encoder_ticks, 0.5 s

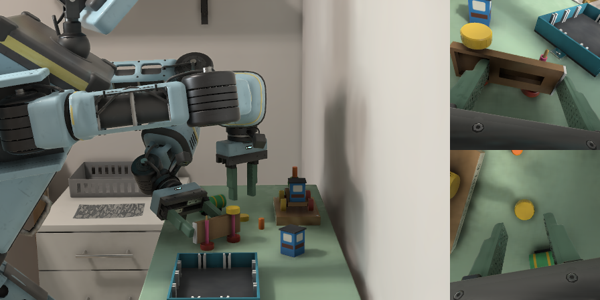R joints 131 13 -101 92 -83 81 -44, 499 -6 65, 0 -1 -100, -84 -54 1, 43. L joints 130 -1 -128 121 -10 -62 -59, 405 -156 40, 53 -77 -35, -82 -57 0, 78. Torso joints 306. Base. Camera 307 -1586 509, 10 97 -21, 99 -10 -2
3543,2192,899,3100,1108,2969,1548,43,3526,2033,591,3426,1936,1339,1374,78,306,0,0,2048

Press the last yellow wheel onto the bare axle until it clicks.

3519,2190,885,3099,1082,2947,1549,43,3526,2033,591,3426,1935,1339,1374,75,306,0,0,2048
